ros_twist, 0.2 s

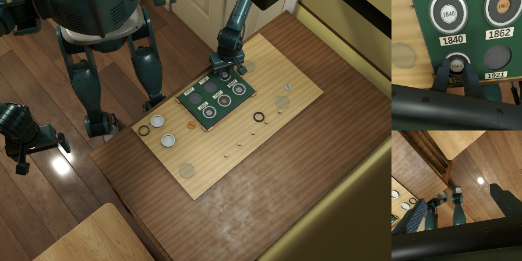R 509 -219 1095, 0 0 -100, 0 -100 0, 110. L 261 380 845, 0 0 -100, 6 -100 0, 23. Base. Camera 981 52 2141, -38 12 -92, 27 96 1

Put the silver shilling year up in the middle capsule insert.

right_twist: {linear: {x: 0.000, y: 0.000, z: 0.000}, angular: {x: 0.00, y: 0.00, z: 0.00}}
right_gripper: {position: 0.110}
left_twist: {linear: {x: 0.000, y: 0.000, z: 0.000}, angular: {x: 0.00, y: 0.00, z: 0.00}}
left_gripper: {position: 0.038}
cmd_vel: {linear: {x: 0.000, y: 0.000}, angular: {z: 0.00}}
